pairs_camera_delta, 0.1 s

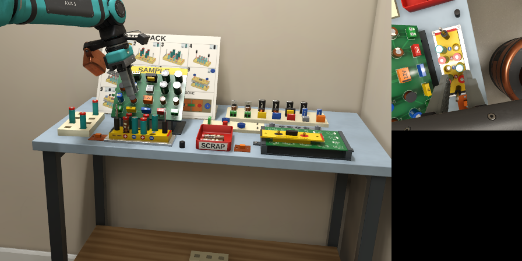R -183 -113 1304, 26 93 27, -12 31 -94, 23. Camera 1312, 3 -95 -32

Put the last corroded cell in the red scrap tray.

position x=-21 y=+32 z=+11 rotation rx=-0.4 ry=+0.9 rz=-2.7 grip=-1
